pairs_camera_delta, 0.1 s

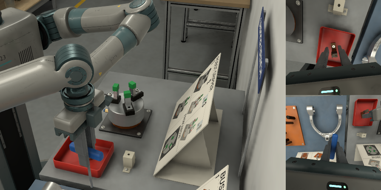R -134 151 822, 1 81 59, 43 -54 73, 17. L -189 170 1153, 1 81 58, 7 58 -81, 36. Base. Camera 877, 0 -81 -58

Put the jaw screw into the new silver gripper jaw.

R: position x=+0 y=+0 z=+0 rotation rx=+0.0 ry=+0.0 rz=+0.0 grip=-17 | L: position x=+1 y=+21 z=+15 rotation rx=-0.1 ry=+0.1 rz=+0.0 | base forward=+0 left=+0 turn_left=+0.0
